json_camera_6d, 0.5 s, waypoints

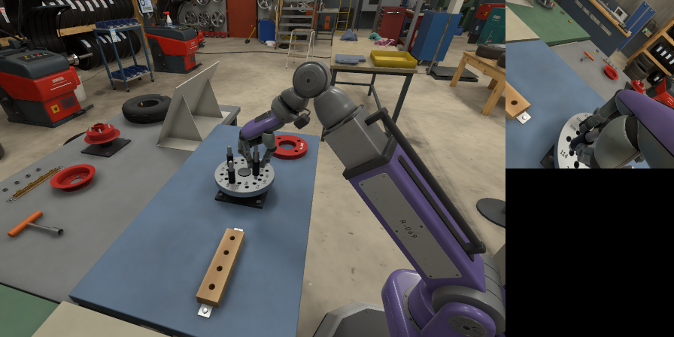R 7 -15 614, 0 82 58, -99 -8 12, 12, tips 15 32 122, 24 59 122, 6 59 122, -8 28 64, -17 31 57. Camera 492, -1 -81 -59
{"arm": {"position": [0.007, -0.015, 0.614], "rotation": [-0.147, 0.573, -0.807, -0.989, -0.081, 0.122], "gripper": 0.012, "thumb": [0.015, 0.032, 0.122], "index": [0.024, 0.059, 0.122], "middle": [0.006, 0.059, 0.122], "ring": [-0.008, 0.028, 0.064], "little": [-0.017, 0.031, 0.057]}}

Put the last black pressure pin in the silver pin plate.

{"arm": {"position": [0.019, -0.018, 0.654], "rotation": [-0.156, 0.581, -0.799, -0.988, -0.084, 0.132], "gripper": 0.000, "thumb": [0.016, 0.041, 0.119], "index": [0.023, 0.055, 0.121], "middle": [0.006, 0.054, 0.121], "ring": [-0.008, 0.029, 0.065], "little": [-0.017, 0.031, 0.058]}}
